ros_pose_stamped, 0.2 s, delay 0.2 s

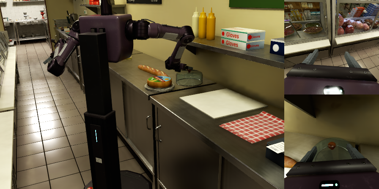R 674 -276 136, 91 -27 -31, -28 -96 0, 100. L 114 629 251, -43 70 -57, 85 52 0, 89. Base. Camera -1422 -1027 688, 83 46 -33, 47 -88 -5
right_pose: {position: {x: 0.6743, y: -0.2755, z: 0.1355}, orientation: {x: 0.802, y: -0.115, z: 0.581, w: 0.082}}
right_gripper: {position: 0.1005}
left_pose: {position: {x: 0.1142, y: 0.6291, z: 0.2514}, orientation: {x: -0.433, y: -0.773, z: -0.228, w: 0.404}}
left_gripper: {position: 0.0892}
base: {forward: 0.0000, left: 0.0000, turn_left: 0.000}

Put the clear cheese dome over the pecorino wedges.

right_pose: {position: {x: 0.7179, y: -0.2863, z: 0.1113}, orientation: {x: 0.802, y: -0.115, z: 0.581, w: 0.081}}
right_gripper: {position: 0.0695}
left_pose: {position: {x: 0.1150, y: 0.6289, z: 0.2514}, orientation: {x: -0.433, y: -0.773, z: -0.228, w: 0.404}}
